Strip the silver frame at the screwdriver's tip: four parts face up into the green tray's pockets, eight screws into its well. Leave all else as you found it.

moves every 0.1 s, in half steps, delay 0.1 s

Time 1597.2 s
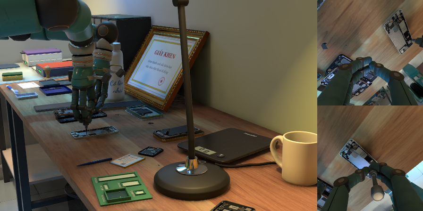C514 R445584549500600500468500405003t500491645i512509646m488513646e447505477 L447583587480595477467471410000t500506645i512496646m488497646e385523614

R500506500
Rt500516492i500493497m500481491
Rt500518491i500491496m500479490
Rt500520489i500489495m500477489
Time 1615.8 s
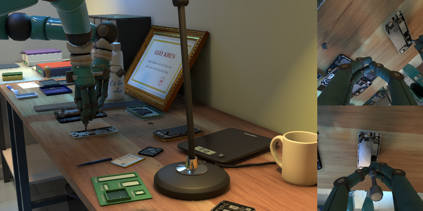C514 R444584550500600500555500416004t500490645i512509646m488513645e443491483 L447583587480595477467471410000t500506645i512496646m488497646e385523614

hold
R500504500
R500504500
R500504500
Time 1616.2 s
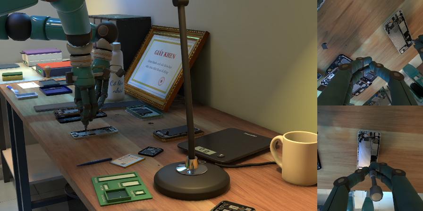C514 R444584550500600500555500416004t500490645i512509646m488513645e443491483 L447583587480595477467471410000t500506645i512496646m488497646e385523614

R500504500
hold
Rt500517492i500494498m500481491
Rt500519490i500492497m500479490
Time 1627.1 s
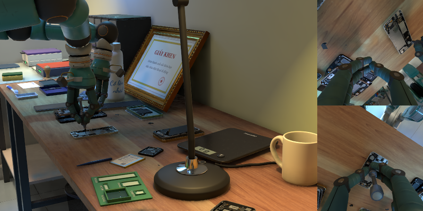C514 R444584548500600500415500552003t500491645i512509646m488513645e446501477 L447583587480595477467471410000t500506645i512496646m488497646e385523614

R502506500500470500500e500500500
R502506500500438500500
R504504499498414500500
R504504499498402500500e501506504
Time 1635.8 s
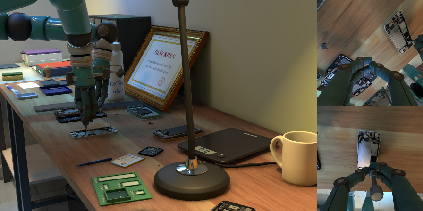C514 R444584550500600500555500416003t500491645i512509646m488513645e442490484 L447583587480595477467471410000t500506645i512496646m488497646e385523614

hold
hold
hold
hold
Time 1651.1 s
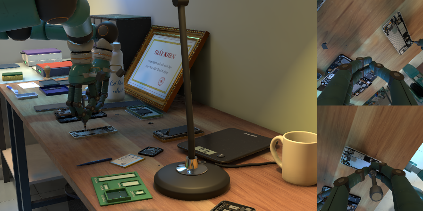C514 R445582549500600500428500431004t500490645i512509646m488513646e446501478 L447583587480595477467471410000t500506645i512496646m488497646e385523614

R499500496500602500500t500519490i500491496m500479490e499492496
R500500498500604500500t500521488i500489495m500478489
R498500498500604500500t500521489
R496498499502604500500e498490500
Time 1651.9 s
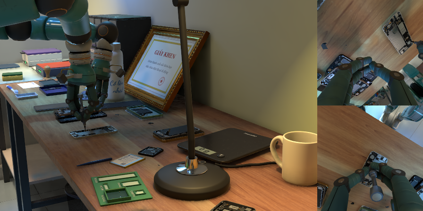C514 R444582548500600500421500561003t500491645i512509646m488513645e446498478 L447583587480595477467471410000t500506645i512496646m488497646e385523614

R496500501500604500500e497488507
R496500501500604500500
R496500503502604500500
R499500504502596500500e499490504
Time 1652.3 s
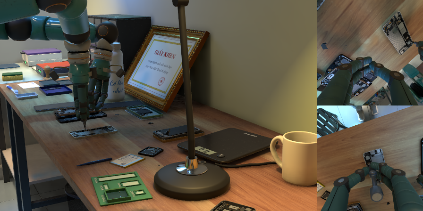C514 R443582548500600500495500600003t500491645i512509646m488513645e445496479 L447583587480595477467471410000t500506645i512496646m488497646e385523614

R500498502500560500500
R500498502500522500500
Rt500518491i500492497m500479491
Rt500514493i500495498m500482492
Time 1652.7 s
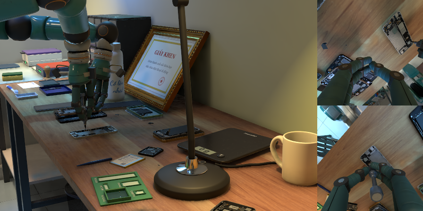C514 R443582549500600500522500598003t500491645i512509646m488513646e445495480 L447583587480595477467471410000t500506645i512496646m488497646e385523614

hold
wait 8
R500500502500544500500
R500500502500588500500e495490507
R499500504502604500500t500515493i500494498
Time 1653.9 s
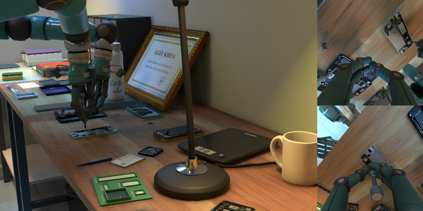C514 R443582549500600499542501591004t500490645i512509646m488513646e444494481 L447583587480595477467471410000t500506645i512496646m488497646e385523614

R499498504502604500500t500518491i500492497m500480491e495486507
R501498504500606500500t500520490i500490496m500478490
R503500504500606500500t500521489m500477489e494486513
R503500504502606500500
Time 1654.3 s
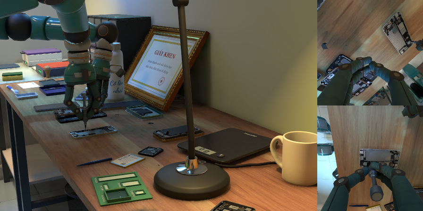C514 R443582550500600499594500535003t500491645i512509646m488513646e443491483 L447583587480595477467471410000t500506645i512496646m488497646e385523614

R505498503502606500500e493482507
R504502501502606502500
R504498501500606500500
R504498501500606500500e493484507
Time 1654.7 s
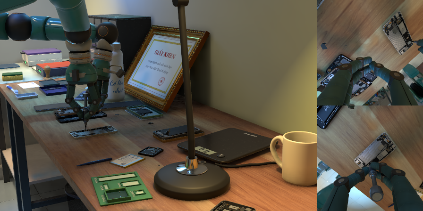C514 R443582550500600500591500459003t500491645i512509646m488513646e442489484 L447583587480595477467471410000t500506645i512496646m488497646e385523614

R504500499500598500500
R502504500500562500500
R498508500500524500500
R498510500t500518490i500492496m500479490
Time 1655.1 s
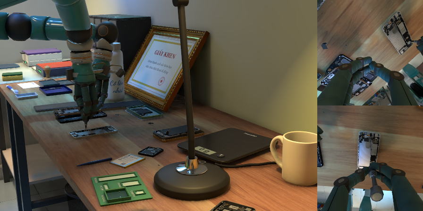C514 R444583550500600499555500416003t500491645i512509646m488513646e441487486 L447583587480595477467471410000t500506645i512496646m488497646e385523614

R500508500t500514493i500495498m500482492
R500506500
R500506500
hold
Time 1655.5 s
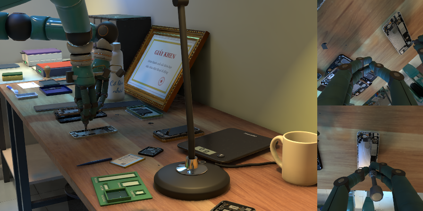C514 R444584550500600500554500416004t500490645i512509646m488513646e441488486 L447583587480595477467471410000t500506645i512496646m488497646e385523614

R500504500
hold
Rt500515493i500494498
Rt500517491i500492497m500480491
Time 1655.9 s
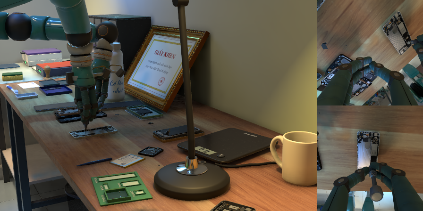C514 R444584550500600500555500416004t500490645i512509646m488513646e442488486 L447583587480595477467471410000t500506645i512496646m488497646e385523614

Rt500520490i500490496m500478490
Rt500521489m500477489
hold
Rt500520489
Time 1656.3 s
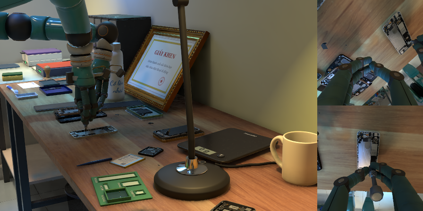C514 R444585550500600500555500416003t500491645i512509646m488513645e442488486 L447583587480595477467471410000t500506645i512496646m488497646e385523614

hold
hold
hold
hold
hold
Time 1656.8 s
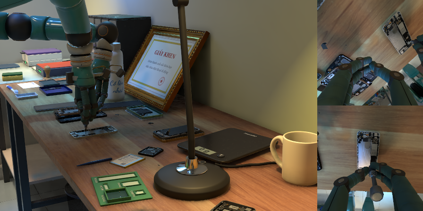C514 R444585550500600500555500416003t500491645i512509646m488513645e442488486 L447583587480595477467471410000t500506645i512496646m488497646e385523614

hold
hold
R500500498
R500498498
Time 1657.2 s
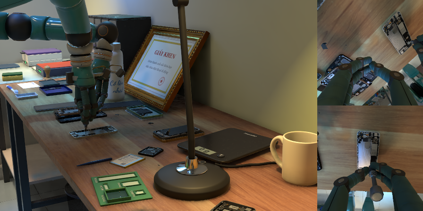C514 R444584550500600499555500416003t500491645i512509646m488513646e442488486 L447583587480595477467471410000t500506645i512496646m488497646e385523614

Rt500518491i500492496m500479490
R500498500t500514493i500495498m500482492
hold
R498502500
hold
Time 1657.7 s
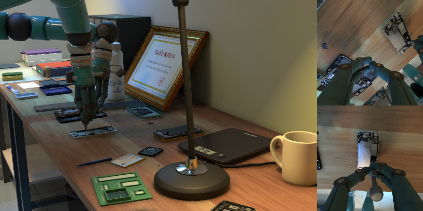C514 R444584550500600500555500416004t500490645i512509646m488513646e442488486 L447583587480595477467471410000t500506645i512496646m488497646e385523614

R500504500
hold
hold
Rt500516492i500493497m500481491
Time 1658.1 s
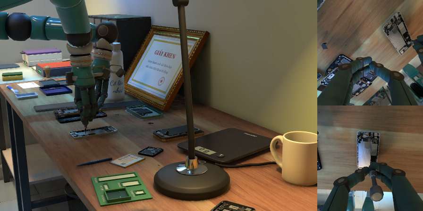C514 R444584550500600500555500416004t500490645i512509646m488513646e442488486 L447583587480595477467471410000t500506645i512496646m488497646e385523614

Rt500518490i500491496m500479490
Rt500521489i500490495m500477489
hold
Rt500520489i500490496
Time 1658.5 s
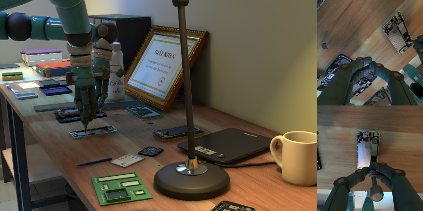C514 R444585550500600500555500416003t500491645i512509646m488513645e442488486 L447583587480595477467471410000t500506645i512496646m488497646e385523614

hold
hold
hold
hold
hold
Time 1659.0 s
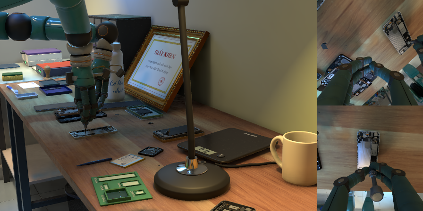C514 R444585550500600500555500416003t500491645i512509646m488513645e442488486 L447583587480595477467471410000t500506645i512496646m488497646e385523614

hold
R500500498
R500498498
R500498500t500518491i500492497m500479490
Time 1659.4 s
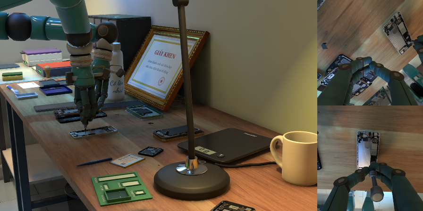C514 R444584550500600499555500416003t500491645i512509646m488513645e442488486 L447583587480595477467471410000t500506645i512496646m488497646e385523614

Rt500514494i500495498m500482492
R500500500
R500502500
R500504500
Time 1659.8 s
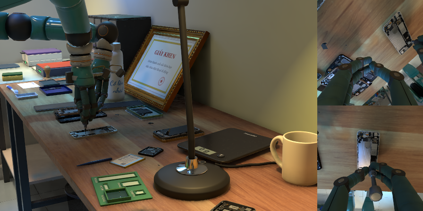C514 R444584550500600500555500416004t500490645i512509646m488513645e442488486 L447583587480595477467471410000t500506645i512496646m488497646e385523614

R500504500
Rt500516492
Rt500518491i500493497m500480491
Rt500520489i500491496m500478489
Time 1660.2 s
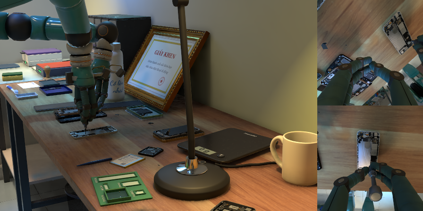C514 R444584550500600500555500416004t500490645i512509646m488513645e442488486 L447583587480595477467471410000t500506645i512496646m488497646e385523614

Rt500521489i500490496
hold
hold
hold
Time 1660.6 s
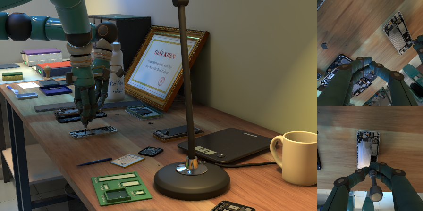C514 R444585550500600500555500416003t500491645i512509646m488513645e442488486 L447583587480595477467471410000t500506645i512496646m488497646e385523614

hold
hold
hold
hold
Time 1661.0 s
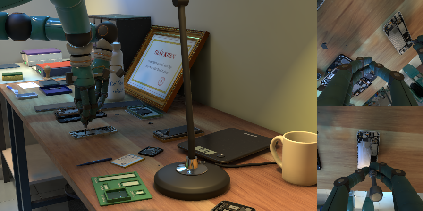C514 R444585550500600500555500416003t500491645i512509646m488513645e442488486 L447583587480595477467471410000t500506645i512496646m488497646e385523614

hold
hold
hold
R500500500
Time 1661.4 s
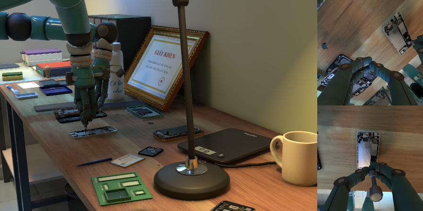C514 R444585550500600500555500416003t500491645i512509646m488513645e442488486 L447583587480595477467471410000t500506645i512496646m488497646e385523614

R500498500e496492503
R500498500t500518491i500492497m500479491
Rt500514493i500496498m500482492
R500500500
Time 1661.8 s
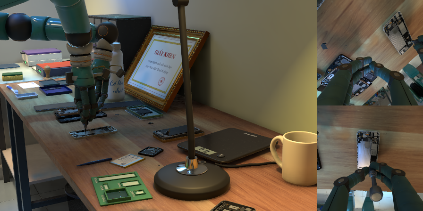C514 R444584550500600499555500416003t500491645i512509646m488513646e441487486 L447583587480595477467471410000t500506645i512496646m488497646e385524614

R500502500i500495498
R500504500
R500504500
Rt500515493i500494498
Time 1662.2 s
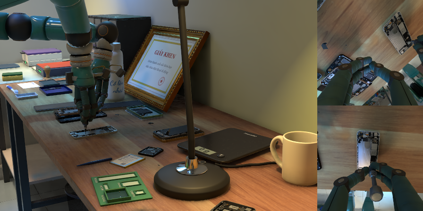C514 R444585550500600500555500416004t500490645i512509646m488513646e441487486 L447583587480595477467471410000t500506645i512496646m488497646e385523614

Rt500517491i500492497m500480491
Rt500520490i500490496m500478490
Rt500521489m500477489
hold
